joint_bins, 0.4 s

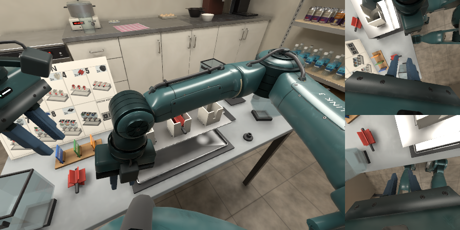R joints 93 12 -92 118 90 -71 94, 285 75 128, -5 27 -96, 20 -94 -28, 30. L joints 105 56 -72 128 117 -99 -28, 311 173 273, 2 -14 -99, -96 28 -6, 22. Torso joints 309. Base. Camera 112 -15 484, 73 -13 -67, -18 -98 0

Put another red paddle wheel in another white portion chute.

105 72 124 42 130 147 82 69 131 169 135 108 135 106 125 52 127 128 128 128
